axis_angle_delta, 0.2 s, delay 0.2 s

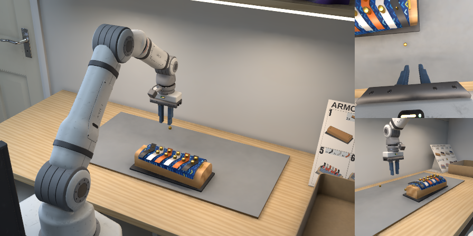R 644 130 114, -1 0 -100, -18 98 0, 25. Camera -480 -768 896, 70 53 -47, 61 -80 1

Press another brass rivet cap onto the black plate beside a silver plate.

position: 8.5 4.9 -3.7; rotation: 0.47 -0.88 0.07 0.4
